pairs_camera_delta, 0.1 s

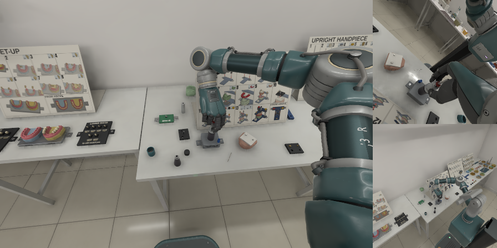R 99 2 538, 0 70 72, 26 69 -67, 16, tips 16 31 124, 24 60 125, 6 63 125, -10 43 56, -22 42 51. Base. Head -6 49. Camera 520, 0 -66 -75

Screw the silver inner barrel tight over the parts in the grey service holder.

position x=+1 y=+0 z=-1 rotation rx=+0.2 ry=+11.6 rz=+12.6 grip=-15 thumb thumb_x=+2 thumb_y=+16 thumb_z=-5 index index_x=-2 index_y=-7 index_z=-2 middle middle_x=+0 middle_y=-8 middle_z=-3 ring ring_x=+0 ring_y=+0 ring_z=+0 little little_x=+0 little_y=+0 little_z=+0 | base forward=+0 left=+0 turn_left=+0.0
